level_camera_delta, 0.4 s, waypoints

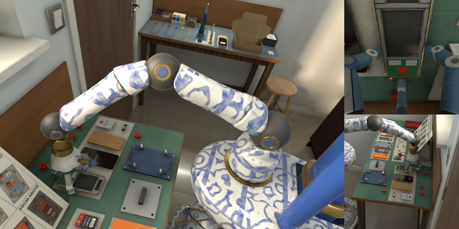R -258 720 430, 0 100 -1, -66 -1 -75, 79, tips 0 -47 146, 43 25 146, -40 23 146. Base. Camera 737, 9 66 74, 99 -13 0

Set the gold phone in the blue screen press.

R500496500500500500482t500512498i485490498m513493499 B500500500
